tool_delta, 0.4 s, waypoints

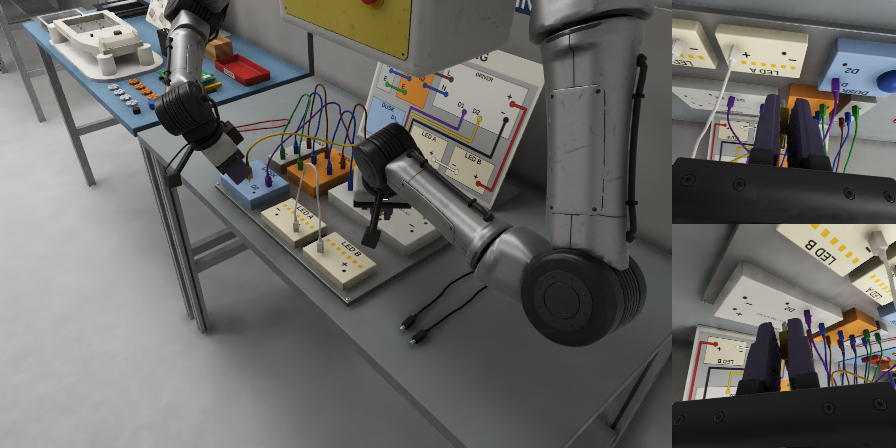R 71 550 743, 2 89 46, -100 0 6, 11. L -197 547 861, 39 89 24, -54 1 84, 11. Base. Camera 714, -1 62 79, 100 1 0

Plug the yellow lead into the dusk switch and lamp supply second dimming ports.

R454495577500500500489 L505566559488500477489 B500499500
